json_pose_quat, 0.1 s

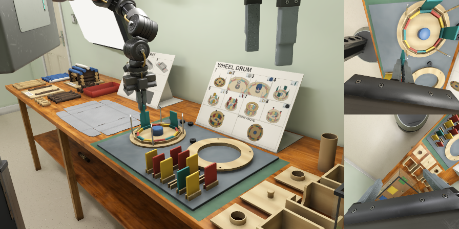R 540 -284 471, 0 0 -100, 0 100 0, 110. L 337 361 181, 0 0 -100, 96 29 0, 5. Base. Camera 358 -732 552, 7 93 -35, 99 -10 -6
{"right": {"position": [0.540, -0.284, 0.471], "rotation": [0.000, 0.000, -1.000, 0.000], "gripper": 0.110}, "left": {"position": [0.337, 0.361, 0.181], "rotation": [0.002, 0.596, 0.803, -0.001], "gripper": 0.005}, "base": [0.000, 0.000, 0.000]}

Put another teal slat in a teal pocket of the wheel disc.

{"right": {"position": [0.540, -0.285, 0.472]}, "left": {"position": [0.317, 0.403, 0.181], "rotation": [-0.001, 0.514, 0.858, 0.001], "gripper": 0.000}}
